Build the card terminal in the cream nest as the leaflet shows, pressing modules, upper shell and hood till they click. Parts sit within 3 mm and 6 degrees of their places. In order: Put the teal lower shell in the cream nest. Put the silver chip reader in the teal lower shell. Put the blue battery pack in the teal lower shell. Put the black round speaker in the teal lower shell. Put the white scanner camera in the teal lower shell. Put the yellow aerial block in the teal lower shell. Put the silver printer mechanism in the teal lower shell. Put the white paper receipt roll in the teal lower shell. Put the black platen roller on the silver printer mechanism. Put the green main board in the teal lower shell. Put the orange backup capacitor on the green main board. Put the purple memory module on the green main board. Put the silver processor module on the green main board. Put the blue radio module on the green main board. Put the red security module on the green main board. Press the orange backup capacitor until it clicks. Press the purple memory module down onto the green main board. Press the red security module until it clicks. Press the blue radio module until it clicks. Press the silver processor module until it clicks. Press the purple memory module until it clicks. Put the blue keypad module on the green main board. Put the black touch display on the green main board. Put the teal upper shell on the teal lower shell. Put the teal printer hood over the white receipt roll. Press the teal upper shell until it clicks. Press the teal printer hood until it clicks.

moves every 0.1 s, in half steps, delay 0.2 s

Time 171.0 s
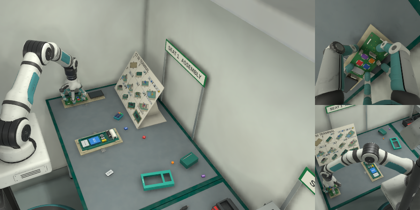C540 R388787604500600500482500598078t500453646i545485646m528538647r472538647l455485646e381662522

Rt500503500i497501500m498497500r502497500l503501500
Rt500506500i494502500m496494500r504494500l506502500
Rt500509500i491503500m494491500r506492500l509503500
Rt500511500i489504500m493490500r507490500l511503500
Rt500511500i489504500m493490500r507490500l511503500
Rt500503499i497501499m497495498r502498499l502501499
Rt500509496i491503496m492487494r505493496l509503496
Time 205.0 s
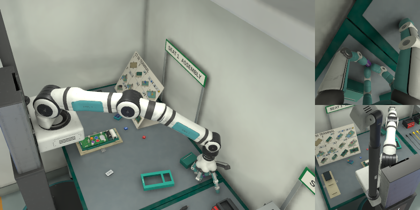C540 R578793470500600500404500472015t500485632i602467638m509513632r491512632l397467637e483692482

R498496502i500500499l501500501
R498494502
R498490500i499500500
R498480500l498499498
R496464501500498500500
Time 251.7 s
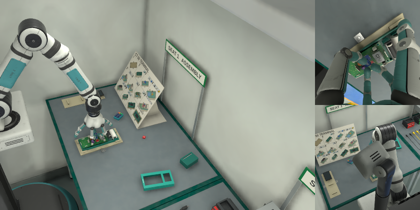C540 R436782521500600499549499413016t500485632i601467639m510512633r490513633l400468639e388631503

R500506498
R500508498t500502499m497499498r502498498
R498512498
R498512498
R498508498
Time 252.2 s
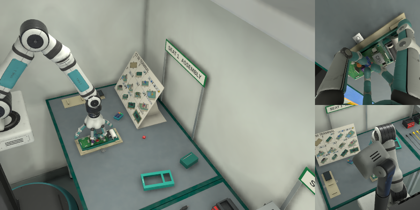C540 R436783521501600498549498413016t500485633i601467639m510513633r490513633l400468639e390632504

R500506498
hold
hold
hold
Rt500502499m500498499r501499499
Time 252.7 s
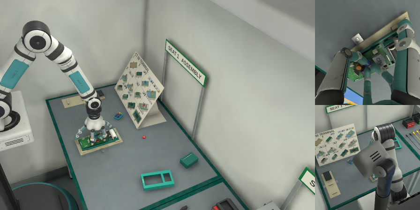C540 R436786521501600498549498413016t500484633i601467639m509513633r490513633l400468639e391633504

Rt500501500m500499500
R498498500t500499500m500501500r500501500
Rr499501500
Rt500498500m501501500
Rt500497500i503499498m502502500r498502500l497499498
Rt500496500i507498494m503503500r498503500l493497495
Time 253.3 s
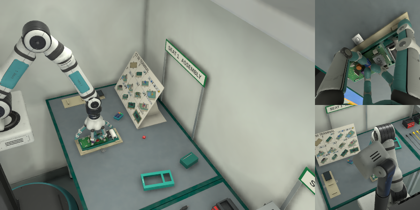C540 R436786521501600498549498413017t500484633i601467639m509514633r490514633l400468639e391633505

Ri509497493r499502500l490497493
Ri508497493l491497493
Ri506498495
Rl496499497
Ri503499497
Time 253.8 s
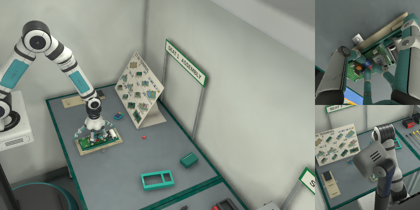C540 R436786521501600498549498413024t500480633i610464632m512516633r488516632l391465633e391633505

R498496498i502500498
R498488498i501500499
R502478498i502499498
R522468501500508500500
R548468504500518500500i502499498
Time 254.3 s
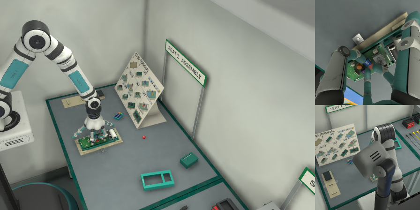C540 R436785521501600498549498413024t500480633i611464631m512517633r488516632l387464629e391633504

R569480509502528500500
R583494511502532500500
R591502512500534500500
R591506512500536500500
R589508510500536498500
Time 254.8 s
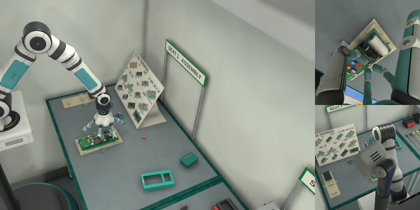C540 R451779523500600499532499405024t500480633i613463629m512517633r488516632l387464630e394635504

R589508510502534498500
R591508512502534498500
R591510512500534498500
R589510512500534498500
R583512511502534498500
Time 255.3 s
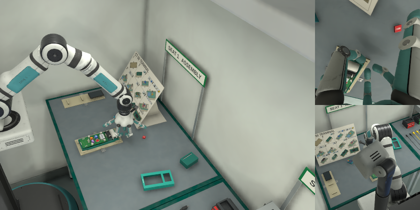C540 R476782527499600499499499400025t500480633i613463629m512517633r488516632l387464630e407648506

R571514509502528498500
R558516508500522498500
R538516505500516498500
R520514501500508498500
R508508499
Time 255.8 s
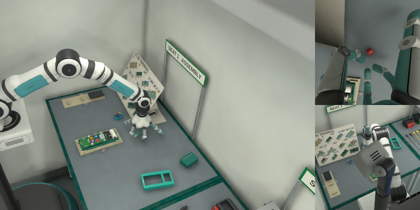C540 R498786531500600500470500405025t500480633i613463629m512517633r488516632l387464630e418664507

hold
hold
hold
R498510500500504500500
R498522500500508500500
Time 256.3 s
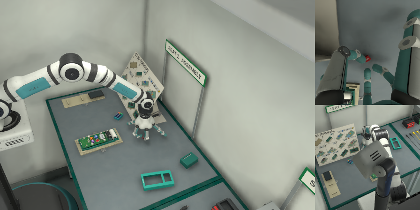C540 R501788531500600500467500406025t500480633i613463629m512517633r488516632l387464630e419668507

R498522500
R498514500
hold
hold
hold
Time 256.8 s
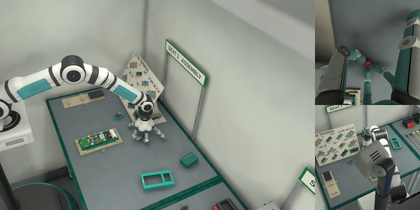C540 R501793531500600500464500407025t500480633i613463629m512517633r488516632l387464630e420671508

Rt500504500m498497500r502497500
R498500498t500505500m497496500r503496500
Rt500505500m497496500r503496500
Rt500505500m497495500r503496500
Rt500505500m497495500r503496500
Rt500501499m499499499r500499499
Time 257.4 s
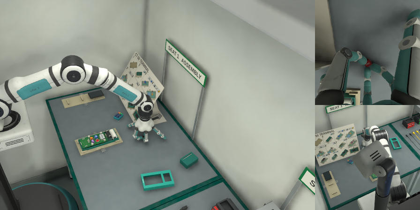C540 R501793531500600500464500407015t500485633i613463629m509513633r491513633l387464630e420671508

Rt500502497i498501502m498497496r501498497l502500501
Ri496502504l504501503
Ri495502505l505501504
Rt500502499m499498499r501499499l506502505
Ri497501502
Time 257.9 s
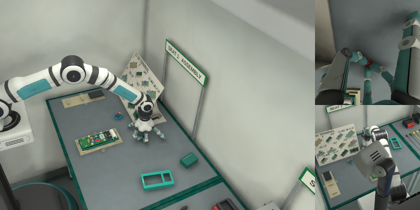C540 R501793531500600500464500407014t500485632i611464631m509512633r491512632l391465632e420671508

Rr501498499l506502504
Ri498500501
Ri496501503
hold
Ri495502503m499498498l501500501
Ri497501502
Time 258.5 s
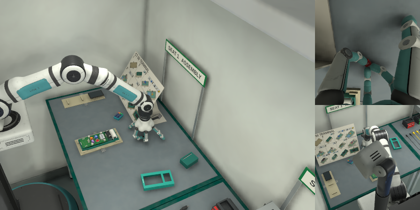C540 R500793531500600500464500407014t500485632i605466635m509513633r491512633l398467638e420671508

R498498500i498501502
R498494500l502501501
R500488498
R498474498i500500499l500500501
R496458497500496498500i502499498l499499499
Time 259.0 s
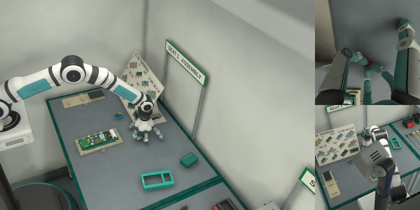C540 R500793531500600500464500407014t500485633i601467639m509512632r491512633l399467639e420671508

R484444496500484500500i501499499
R467438492500464500500m499499499l496499497
R453444488500448500500
R443464486500438502500
R441484486500434502500
